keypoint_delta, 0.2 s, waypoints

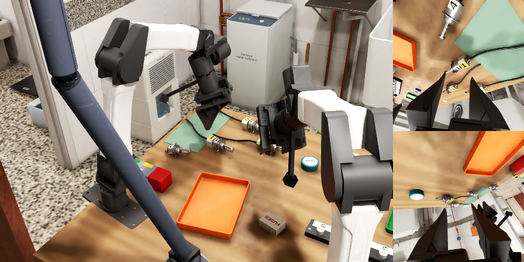R 152 648 837, -25 73 63, -97 -16 -20, 54. L -2 691 1040, 31 94 -14, 10 11 99, 54. Camera 779, -3 57 82, 100 5 0

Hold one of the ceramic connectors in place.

R519514527448447543462463501 L492512519538486471491493483
